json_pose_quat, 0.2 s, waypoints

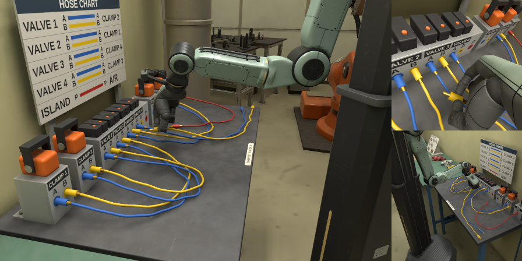R 302 447 72, -19 19 -96, 98 -8 -20, 0, tips 21 42 127, 26 68 130, 8 54 76, -13 51 67. Base. Camera -587 653 462, 86 -32 -39, -35 -94 0
{"arm": {"position": [0.302, 0.447, 0.072], "rotation": [0.136, -0.734, -0.665, 0.004], "gripper": 0.000, "thumb": [0.021, 0.042, 0.127], "index": [0.026, 0.068, 0.130], "middle": [0.008, 0.054, 0.076], "ring": [-0.013, 0.051, 0.067]}, "base": [0.000, 0.000, 0.000]}

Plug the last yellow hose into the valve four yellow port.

{"arm": {"position": [0.382, 0.420, 0.061], "rotation": [0.199, -0.837, -0.508, 0.029], "thumb": [0.027, 0.062, 0.117], "index": [0.029, 0.049, 0.117], "middle": [0.008, 0.054, 0.075]}, "base": [0.000, 0.000, 0.001]}
